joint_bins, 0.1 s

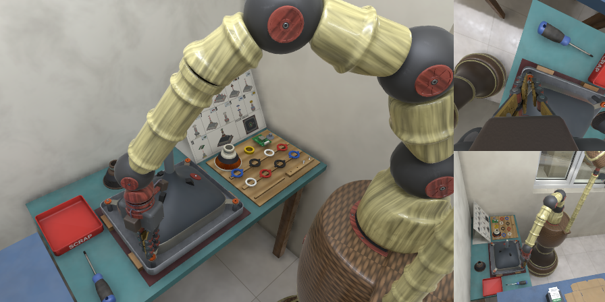R joints -35 28 36 84 0 32 -68, 509 338 105, 1 0 -100, 97 23 1, 8. Torso joints 227. Base. Camera 81 609 834, 45 -63 -63, -79 -61 5

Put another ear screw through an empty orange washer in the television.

128 130 128 127 128 127 128 0 128 128 128 128
